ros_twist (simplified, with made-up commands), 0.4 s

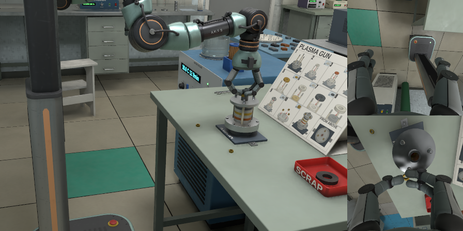R 475 -338 151, -1 1 -100, 98 -22 -1, 2, tips 0 -11 129, 12 8 131, -12 9 131. L 277 291 224, -1 0 -100, 0 -100 0, 126, tips 0 75 145, 12 -74 147, -12 -74 147. Base. Camera -147 -1393 554, 32 87 -37, 94 -33 4

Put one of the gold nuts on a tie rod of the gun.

right_twist: {linear: {x: 0.014, y: 0.006, z: -0.024}, angular: {x: 0.00, y: 0.00, z: 0.00}}
right_gripper: {position: 0.000}
right_thumb: {thumb_x: 0.000, thumb_y: 0.000, thumb_z: 0.000}
right_index: {index_x: 0.000, index_y: 0.000, index_z: 0.000}
right_middle: {middle_x: 0.000, middle_y: 0.000, middle_z: 0.000}
left_twist: {linear: {x: -0.001, y: 0.000, z: 0.000}, angular: {x: 0.00, y: 0.00, z: 0.00}}
left_gripper: {position: 0.126}
left_thumb: {thumb_x: 0.000, thumb_y: 0.000, thumb_z: 0.000}
left_index: {index_x: 0.000, index_y: 0.000, index_z: 0.000}
left_middle: {middle_x: 0.000, middle_y: 0.000, middle_z: 0.000}
cmd_vel: {linear: {x: 0.000, y: 0.000}, angular: {z: 0.000}}
